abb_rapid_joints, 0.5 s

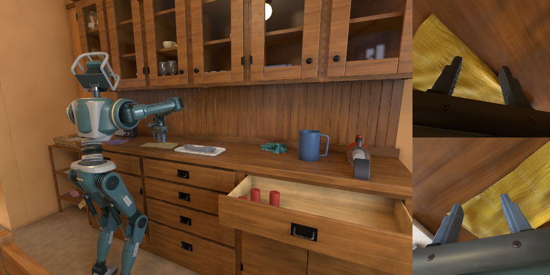R joints 100 31 -110 101 -84 74 -95, 452 -113 239, 0 0 -100, 31 95 0, 56. L joints 87 6 -94 54 90 -85 -90, 573 28 239, 0 0 -100, 66 -76 0, 56. Torso joints 438. Base. Camera -845 -1265 599, 85 49 -20, 50 -87 -3
T_ROB_R: MoveAbsJ [100.0,31.0,-110.1,100.7,-84.0,73.8,-94.8], vmax, fine, tool0;
T_ROB_R: g_MoveTo 55.7;
T_ROB_L: MoveAbsJ [87.4,5.6,-93.8,54.1,90.2,-85.0,-90.5], vmax, fine, tool0;
T_ROB_L: g_MoveTo 56.0;
Set_torso [437.9];
Set_base [0.0,0.0,0.0];

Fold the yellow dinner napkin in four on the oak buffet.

T_ROB_R: MoveAbsJ [98.1,24.7,-108.4,99.2,-85.0,74.0,-111.3], vmax, fine, tool0;
T_ROB_L: MoveAbsJ [86.9,-1.3,-94.7,46.3,90.8,-84.5,-112.7], vmax, fine, tool0;
